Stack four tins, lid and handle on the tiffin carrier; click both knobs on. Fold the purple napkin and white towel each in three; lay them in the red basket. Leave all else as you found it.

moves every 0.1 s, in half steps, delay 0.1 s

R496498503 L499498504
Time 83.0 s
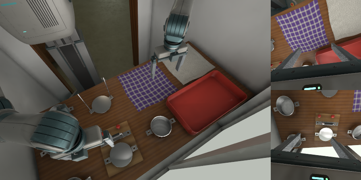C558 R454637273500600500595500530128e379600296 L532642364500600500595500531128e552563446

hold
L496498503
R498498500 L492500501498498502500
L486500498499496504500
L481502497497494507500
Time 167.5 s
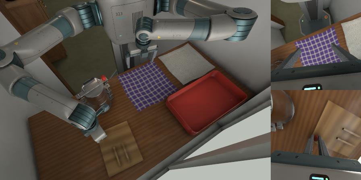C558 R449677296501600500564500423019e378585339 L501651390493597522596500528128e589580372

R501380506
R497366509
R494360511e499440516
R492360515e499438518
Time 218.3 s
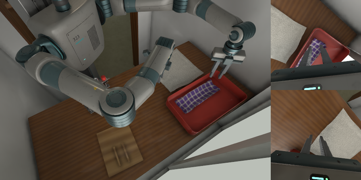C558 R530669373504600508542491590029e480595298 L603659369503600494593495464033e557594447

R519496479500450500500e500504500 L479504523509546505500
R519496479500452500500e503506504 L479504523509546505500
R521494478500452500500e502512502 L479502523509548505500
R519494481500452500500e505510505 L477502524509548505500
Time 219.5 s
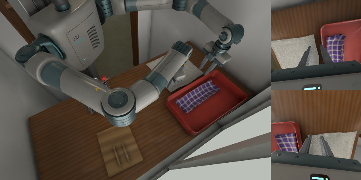C558 R541668364497600508463491592035e482598300 L592665385496600507548508413036e558596459

hold
hold
hold
R498498498 L496498501500500500500
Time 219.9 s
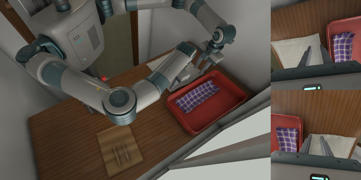C558 R542668362496600508452491587035e482598300 L589668388496600508547509412036e558597461

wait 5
L498498498
hold
hold
R514506498491498493495 L512506502491498495494
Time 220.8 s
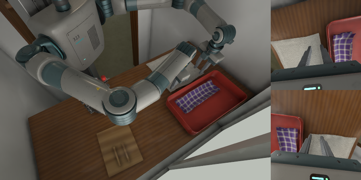C558 R542668362496600508452491587035e482598300 L589668388496600508547509412036e558597461

R530516497484496490491 L525516506482496491490
R542530497480494487500 L532530509478494487500
R540538500480494487500e525504543 L530540507480494487500
R528542498484496490500e515510528 L519542503
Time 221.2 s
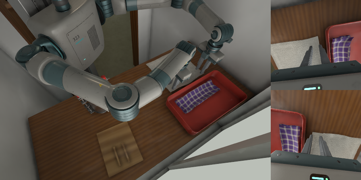C558 R548672362501600498450502587026e485598305 L594672389501600498550498413026e558600468

R514540498e511514520 L508540499493498495500
R503536495 L500534498
R500530498 L498526498
L498516500
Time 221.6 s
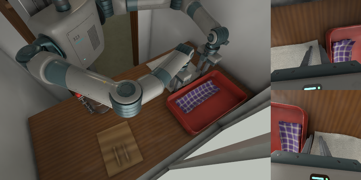C558 R550678362503600494449506586026e486600307 L595678389503600495550494414026e558604470

R496510501500500500505 L498508502500500500505
R496502503 L496502503
R495502505500500500505 L495502505500500500505
R495502505 L495500507
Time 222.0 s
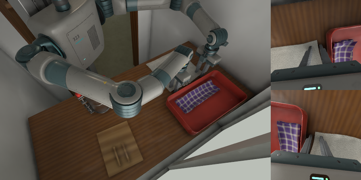C558 R550679362503600494449506586036e486601307 L595679389503600495550494414036e558604470

R493502507502500500500 L495502507502500500500
R495504505515500508500 L495504507513500508500
R494508503527500514491 L497508505527500514491
R494508501527500514500 L494506503525500514500
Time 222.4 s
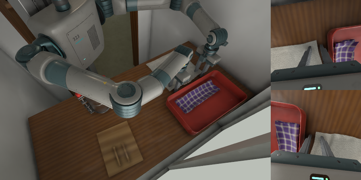C558 R549679363500600500449500586032e486603306 L594679391500600500551500414034e558604467

R494506503518500509486 L492504503518500509484
R493504507 L491502507
R491502509500500502491 L492502511502500502491
R490502512 L490502514
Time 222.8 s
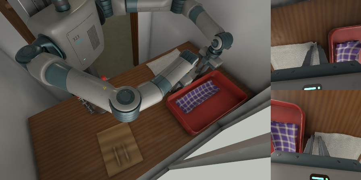C558 R549679364496600508449491586010e485605305 L594679391496600507550508414009e558604462

R489504510500500500495 L492504511500500500495
R489504510500500500495 L492504511502500500495
R489506510 L492504511
hold
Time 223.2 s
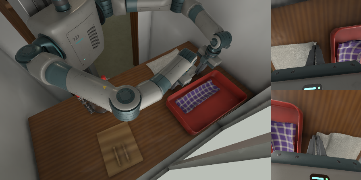C558 R548679365497600507449492586006e485605305 L593679392496600507550508414004e558604464

hold
R494500501 L497498505
R494494501 L497492505
R496494501500500502490
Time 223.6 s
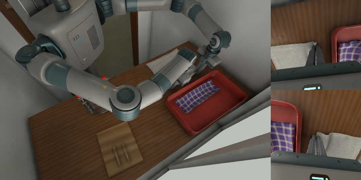C558 R548679366496600507449492586005e486605306 L592679393496600508550509414004e558604465

L498492502
R495500497 L498494500
hold
hold
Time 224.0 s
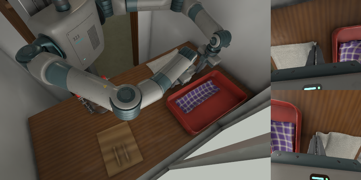C558 R547678366496600508449491586003e486605306 L592679394496600508550509414004e558603465

hold
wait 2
R507498479 L507492483e502496473
R513492468 L515486469498500498500e500492462
R508478474493500497500 L511472478493500497500
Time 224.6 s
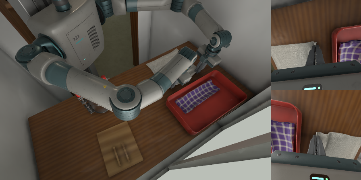C558 R548678365496600507449491586003e485604306 L593678393495600508550509414004e558602462

R494466499489500494500 L496460503489500494500
R477452532482500489500e509454519 L481450533484500488500
R462450555480500489500e513448528 L469446558480500487500
R456462566478500487500e516452538 L460460569478500487500
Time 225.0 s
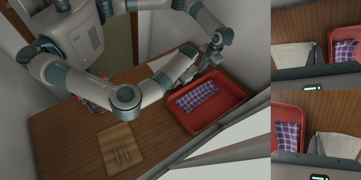C558 R548673365500600501449499586003e486598307 L593673393499600502551502414004e558599472

R452480570478500489500e520458549 L457476574478500487500
R454500568478500487500e526476561 L457498572476500488500
R458516565476500488500e527480569 L458514569475500486500
R460526557475500486500e527496569 L463526562476500488500
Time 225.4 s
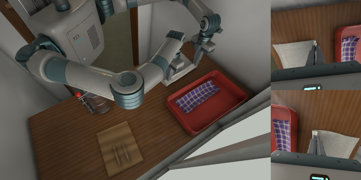C558 R541670377507599489450513586003e489592315 L587669404507599489550487414004e553600494

R467526550478500487523e525498567 L468528554478500487521
R472516541e519498554 L473518545485500492500
R475500536e512496539 L475500536
R477482532500500500500 L477480532500500500500
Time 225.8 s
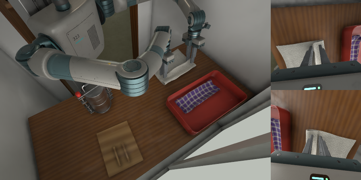C558 R536674385513597478451525583026e493591324 L582673413513597478549475417025e547603509

R477468532507500503500 L477468534507500503500
R472468541511500506500 L472466543511500506500
R468474554513500508505 L466474554514500510505
R462488565513500508500 L461488563514500510500
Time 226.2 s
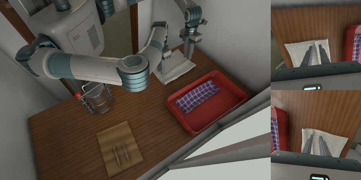C558 R532670390511598481451522584026e493590326 L579669419511598481549478416025e544601513

R459500571513500508503 L456500570513500508505
R457508574511500506500 L455508572511500506500
R457510572511500506500 L455510572511500506500
R458510567509500505500 L458510565509500505500
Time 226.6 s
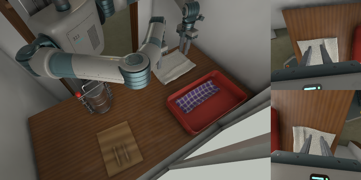C558 R526670402507599488450514585034e495593331 L572669430507599488550486415034e540601520

R465508558509500505500 L463508559509500505500
R474506541e506508523 L474506539
R485502521504500501503 L485502521
hold
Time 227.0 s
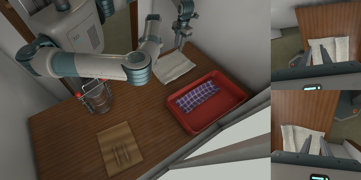C558 R521671411505600492450509586034e496594335 L567671438505600492550490414034e537602525

hold
hold
hold
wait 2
R509498482500500502500 L505498483502500502500e515494479
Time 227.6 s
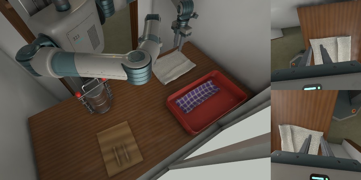C558 R521671411505600492450509586037e496594335 L567671439505600492551491414034e537602525

R520498462502500502500 L514498463e530492457
R537498438505502503500 L527498441504500501500e546488430
R546498422 L537498423507502503500e553490415
R553498413505502503500 L541496415e557494400
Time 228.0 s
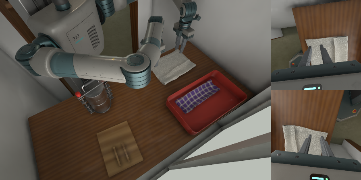C558 R525671405503600494450507586037e495595331 L570671433503600494551493414034e540601520

R555496410505500503500 L545496410507502503500
R554496408507500503500 L543498412
R551500413 L540504417506500501500
R540516431504502501500 L530518436504500501500
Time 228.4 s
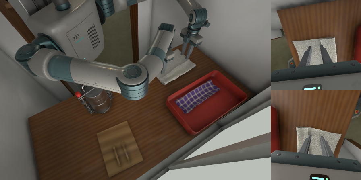C558 R534671391501600497450503586037e492596321 L577671419501600497550497413034e549600504

R525532454 L518532461
R512542476 L507540483
R505538491500500500500 L501534496
R500524498 L498520498
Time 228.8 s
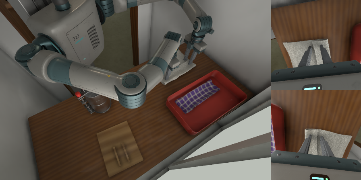C558 R539677383500600498450502587037e490601315 L580677413500600499550499413034e553603494

R498512498500500500490 L498510498500500498493
R499502494 L499502494
R501500492500500500491 L501500492500500500491
R502500489 L502498489
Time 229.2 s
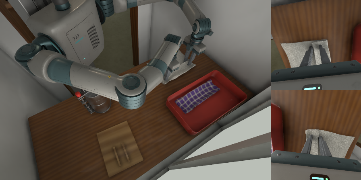C558 R539678383500600498450502587018e490602315 L581678412501600499550498413018e553603494

R504500489500500500491 L504498489500500500491
R504500487 L504498487
R504500487500500500495 L504500489500500500495
R504500487 L504500489
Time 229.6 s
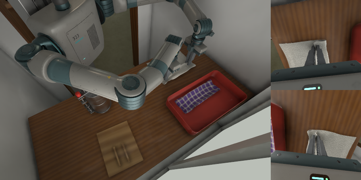C558 R540678381500600498450502587004e490602314 L581678410501600498550498413003e554603492

R504500487 L505502491
hold
L501500496
R499494496 L500494498
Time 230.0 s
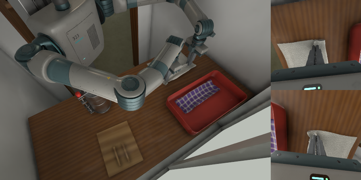C558 R541678380500600498450501587004e489602313 L582678409500600499550499413003e554603490

R498490498 L500490498
R498490498 L500490498
hold
hold
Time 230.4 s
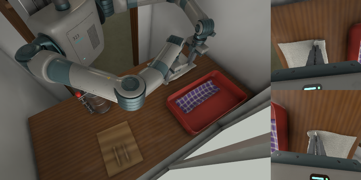C558 R541677380500600498450502587004e489601313 L582677409500600499550499413003e554603490

hold
hold
R493490509491500493500 L495490507491500493500
R486484516482500489500 L492484511480500487500e481498560
R482478527473500482500 L490482516471500482500
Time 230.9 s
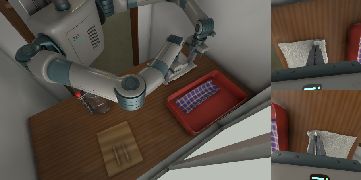C558 R540676381502600495450506587004e490600315 L582676410503600495550494413003e553603494

R478478530467500481500e520452564 L489482518467500481500
R480482529466500479500e522454574 L488486514467502481500
R482490525465500481500 L488488514467502481500
R483494523467500481500 L490492512467500481500
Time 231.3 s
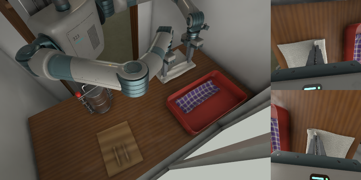C558 R537674385513596477452526584004e493592325 L581674412513597477548474416003e547604509

R483496523469500483522 L490492514469500483523
R482492525477500485500 L487492518478500487500
R480486529487500492500 L481484523
R477476534498500498500 L477476532496500499500
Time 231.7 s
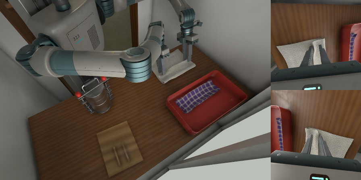C558 R535673390521591464455542579026e495589336 L579673415521591464545459421026e540606520

R472472541505500503500 L474470541505500503500
R466470554516500510500 L468470556516500510500
R460476567527500514507 L464476568527502516507
R454490578533502519500e501516492 L460488581533502519500e497478505
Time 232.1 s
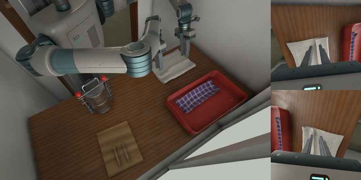C558 R530669398517594469454535581028e496588338 L575669423517594470546465419031e537604524

R448504583536502521508e503534493 L459502589535502519505
R448512583533502519500 L460510591535502517500
R454512578531500515500 L463512585531502515500
R466508554522500511500 L473508559522502513500
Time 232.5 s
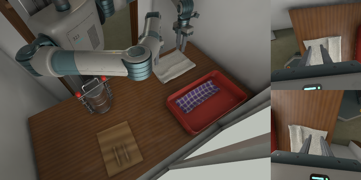C558 R523670411507599487452515586036e496593338 L569670437508599487548485414036e536602526

L485504531
hold
hold
hold
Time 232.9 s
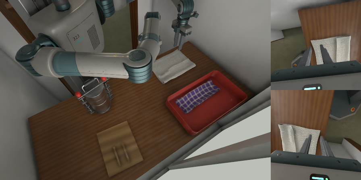C558 R521671414505600493451509587036e496596337 L567671441504600492548491413036e536602526

R499516504 L496514501500498500500
R499530506500498500500 L494530503500496500500
R499542506 L492540503
R498542502 L494540503
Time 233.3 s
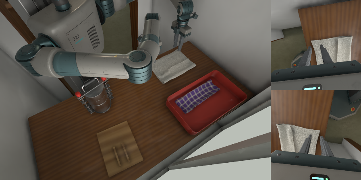C558 R521674415504600493451509587036e497598338 L567675442504600493549491413036e535603526

R498536500 L496534501
R498528498 L496528499
R498518500 L498518498
R498510500500500500491 L498508498500500498491
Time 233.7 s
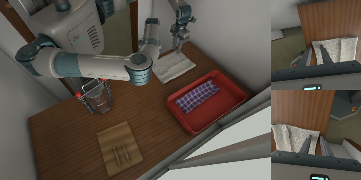C558 R521680415504600493451509587036e497602338 L567680442504600493549491413036e536605526

R500504498 L499502496
R501504494500500500490 L501502494502500500490
R503502491 L503502491
R504504489500500500491 L505504491502500502492
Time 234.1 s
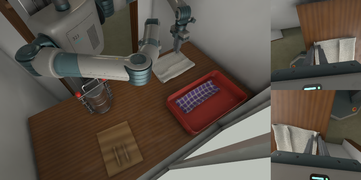C558 R521680415504600492451509586018e497602338 L567680441505600493549491413017e536605526

R504504487 L504502489
R504504487500500500495 L505504491500500500495
R504504487 L504504489
R504504487 L505504491
